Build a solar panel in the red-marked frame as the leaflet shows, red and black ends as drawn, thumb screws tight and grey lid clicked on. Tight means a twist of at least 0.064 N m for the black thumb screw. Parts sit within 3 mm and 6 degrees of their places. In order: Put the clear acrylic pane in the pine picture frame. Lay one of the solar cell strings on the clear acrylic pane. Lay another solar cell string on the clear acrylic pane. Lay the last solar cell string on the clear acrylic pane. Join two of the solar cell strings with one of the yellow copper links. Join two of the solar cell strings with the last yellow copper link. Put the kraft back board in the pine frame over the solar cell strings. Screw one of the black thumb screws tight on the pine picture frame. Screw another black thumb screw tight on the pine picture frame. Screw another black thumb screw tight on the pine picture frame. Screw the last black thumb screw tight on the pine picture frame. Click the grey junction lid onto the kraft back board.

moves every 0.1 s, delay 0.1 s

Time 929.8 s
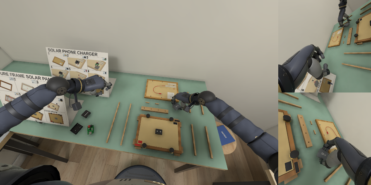C551 R558655347500600500445500583029t516526624i524570625m507570625r490542557l478541551e612601260 L452619347512594532417527451010t518471606i518435607m507457574r490460566l479461559e371584262

R477487472500514500500
R473493468500517500500
R472496468500518500500
R472497468499517500500
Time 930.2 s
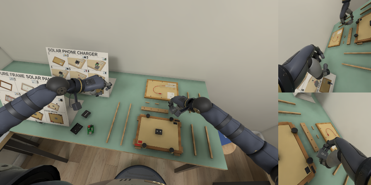C551 R547650334500600501467499594029t516526624i524570625m507570625r490542556l478541551e610607252 L452619347512594532417527451010t518471606i518435607m507457574r490460566l479461559e371584263

R472498468499517500500
R472498467500517500500
R472498467500517500500
R472498467499517499500
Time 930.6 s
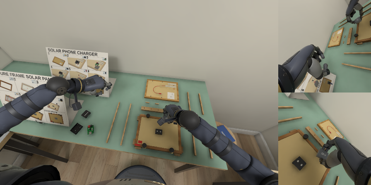C551 R536649321500600501489499599029t516526624i524570625m507570625r490542556l478541551e603614247 L452619347512594532417527451010t518471606i518435607m507457574r490460566l479461559e371584262

R473499469499517499500
R478502475500513500500
R485506483500509500500
R492508491
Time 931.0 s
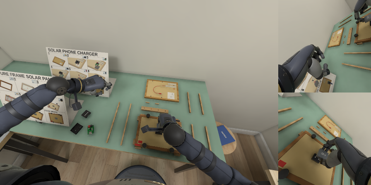C551 R526649309499600501512499599029t516526624i524570625m507570625r490542556l478541551e590623241 L452619347512594532417527451010t518471606i518435607m507457574r490460566l479461559e372584262

R497509497499501499500
R500507500
hold
hold
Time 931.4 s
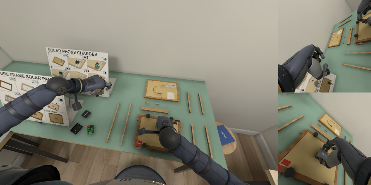C551 R525652308500600500514500599029t516526624i524570625m507570625r490542556l478541551e586625239 L452619347512594532417527451010t518471606i518435607m507457574r490460566l479461559e371584262

hold
hold
R501502499500500501500
R502505498
R502506499
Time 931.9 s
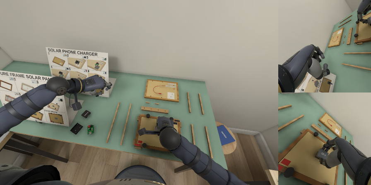C551 R525653308500600500514500599029t516526624i524570625m507570625r490542556l478541551e587625239 L452619347512594532417527451010t518471606i518435607m507457574r490460566l479461559e372584262

R500505500
R500504500
R500503499e503498501
R500503500
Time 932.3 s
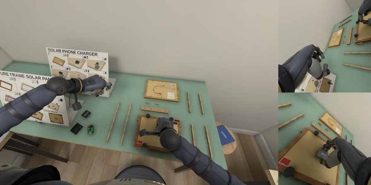C551 R526655308500600500514500599029t516526624i524570625m507570625r490542556l478541551e587625238 L452619347512594532417527451010t518471606i518435607m507457574r490460566l479461559e372584262

R500504500
R500504500
R500504500
R500504500
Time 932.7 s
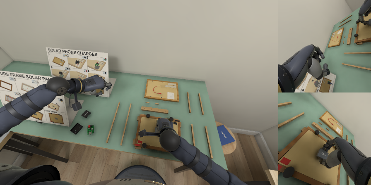C551 R525657308500600500514500599029t516526624i524570625m507570625r490542556l478541551e588624238 L452620347512594532417527451010t518471606i518435607m507457574r490460566l479461559e371584262

R500504499
hold
R500502500
hold
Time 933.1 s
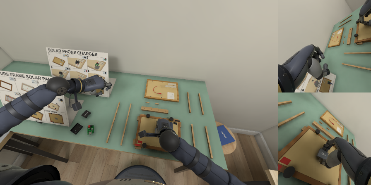C551 R525658308500600500514500599029t516526624i524570625m507570625r490542556l478541551e588624237 L452620347512594532417527451010t518471606i518435607m507457574r490460566l479461559e372584262

hold
R500502500
R500504500
R500505500
R500506500
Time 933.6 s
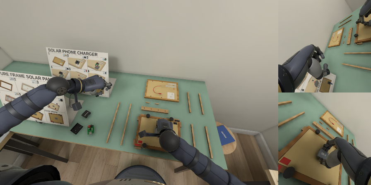C551 R525658308499600500514500599029t516526624i524569625m507569624r490542556l478541551e588624237 L452620347512594532417527451010t518471606i518435607m507457574r490460566l479461559e372584263

hold
R501506499
hold
hold
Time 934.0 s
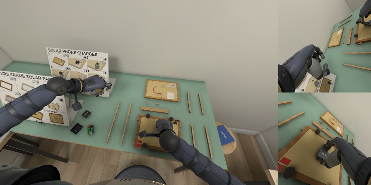C551 R525659308499600501514499599029t515526624i524569625m507569624r490542556l478541551e588624237 L452620347512594532417527451010t518471606i518435607m507457574r490460566l479461559e372584263

R500502500t501510498i499495499m499495499
R500500500t501500500i500499500m500499500
R500500500t500499500i500501500m500501500
Rt500498500i500503500m500503500
R500500499t500497500i500504500m500504500
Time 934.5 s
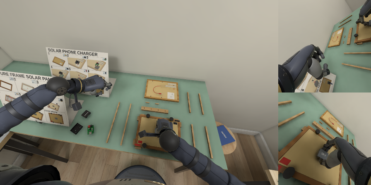C551 R525658308500600500514500599032t515523624i524571625m507571625r490542556l478541551e588624237 L452620346512594532417527451010t518471606i518435607m507457574r490460566l479461559e372584262

Rt500493500i500506500m500506500r500499502l500499501
Rr500497503l500499504
Ri500503500r500499506l500499503
R500499500r500499504l501499505
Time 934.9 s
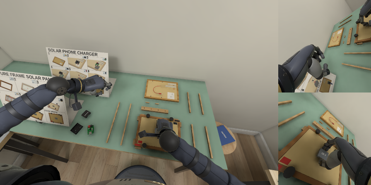C551 R525658308500600500514500599044t515518624i524576625m507576625r490541558l478541553e588624237 L452619347512594532417527451010t518471606i518435607m507457574r490460566l479461559e372584262

R500493500l501499504
R501486500r500500502l501499504
R502478501500499500500r500500502l500500502
R504473503501497500500r500500502
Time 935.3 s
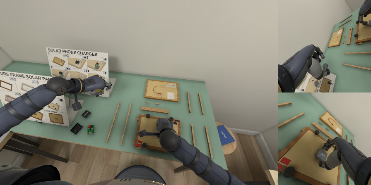C551 R526654308500600500514500599046t515516624i524577625m507577625r490540563l479539559e588624238 L452620347512594532417527451010t518471606i518435607m507457574r490460566l479461559e372584262

R512473508503492499500r500500502l500500501
R520475513505487498500r500500502e531482511
R524479515506485498500
R525482515506484498500
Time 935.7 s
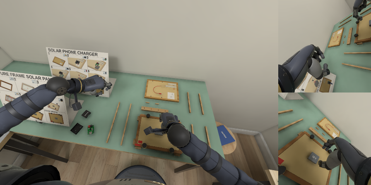C551 R531644311501600505503495600046t515516624i524577625m507577625r490540565l479539560e595620242 L452620347512594532417527451010t518471606i518435607m507457574r490460566l479461559e372584262

R524484515506484498500
R524484515506484499500
R524484516506484499500
R524484516506485498500
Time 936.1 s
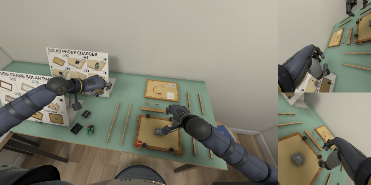C551 R541637318502599514478487597046t515516624i524577625m507577625r490540566l479539560e611608243 L452620347512594532417527451010t518471606i518435607m507457574r490460566l479461559e372584262

R525484515505485498500
R525484515505484498500
R524484515506484499500
R524484515506484499500
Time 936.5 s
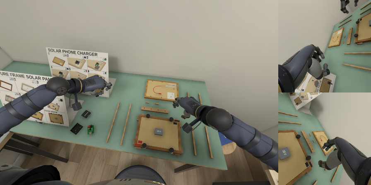C551 R551630325501598522456481587046t515516624i524577625m506577625r490540566l479539560e624593242 L452620347512594532417527451010t518471606i518435607m507457574r490460566l479461559e371584262

R525485515506484498500
R524485515506485498500
R520487513505488499500
R515490510503491500500
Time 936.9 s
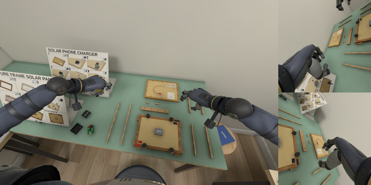C551 R562623332497595531436475572046t515516624i524577625m506577625r490540566l479539560e632577241 L452620347512594532417527451010t518471606i518435607m507457574r490460566l479461559e371584262

R509494506502494500500
R506496503502497500500
R503499501501498499500
hold
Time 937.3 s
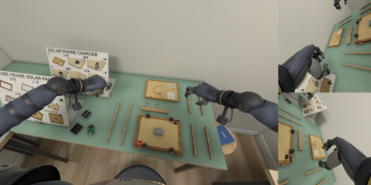C551 R567619336494594534429472564046t515516624i524577625m506577625r490540566l479539560e634572241 L452620347512594532417527451010t518471606i518435607m507457574r490460566l479461559e372584262

R499500500
hold
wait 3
R499501499
hold
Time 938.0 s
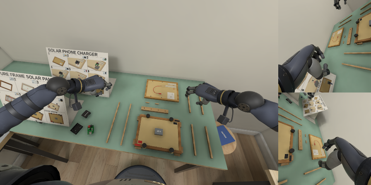C551 R566619336495594534428473564046t515516624i524577625m506577625r490540566l479539560e634572241 L452620347512594532417527451010t518471606i518435607m507457574r490460566l479461559e371584262

hold
hold
hold
hold
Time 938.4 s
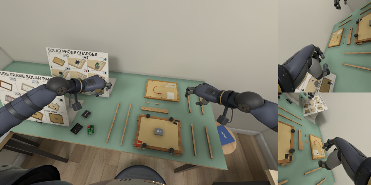C551 R566620336495594534428473564046t515516624i524577625m506577625r490540566l479539560e633572241 L452620347512594532417527451010t518471606i518435607m507457574r490460566l479461559e372584262

hold
hold
hold
hold
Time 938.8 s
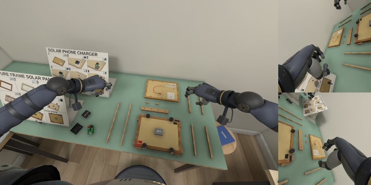C551 R566620336495594534428473564046t515516624i524577625m506577625r490540566l479539560e633572241 L452620347512594532417527451010t518471606i518435607m507457574r490460566l479461559e372584262

done
